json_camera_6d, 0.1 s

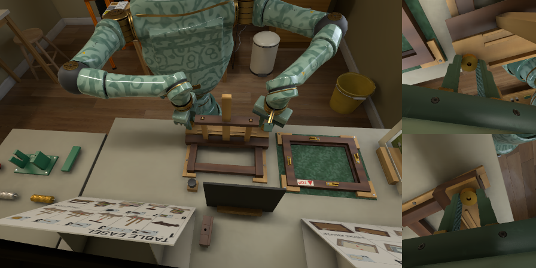R -41 -41 827, 15 47 87, 29 -86 42, 24. L 233 -29 790, 5 45 89, -82 -49 29, 24. Base. Camera 1584, -8 -58 -81
{"right": {"position": [-0.041, -0.041, 0.827], "rotation": [-0.947, -0.186, 0.260, 0.285, -0.861, 0.420], "gripper": 0.024}, "left": {"position": [0.233, -0.029, 0.790], "rotation": [-0.570, 0.744, -0.349, -0.820, -0.490, 0.295], "gripper": 0.024}, "base": [0.000, 0.000, 0.000]}

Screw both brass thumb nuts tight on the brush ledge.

{"right": {"position": [-0.040, -0.040, 0.827], "rotation": [-0.949, -0.181, 0.256, 0.278, -0.863, 0.422], "gripper": 0.014}, "left": {"position": [0.233, -0.028, 0.790], "rotation": [-0.570, 0.743, -0.351, -0.820, -0.490, 0.294], "gripper": 0.021}, "base": [0.000, 0.000, 0.000]}
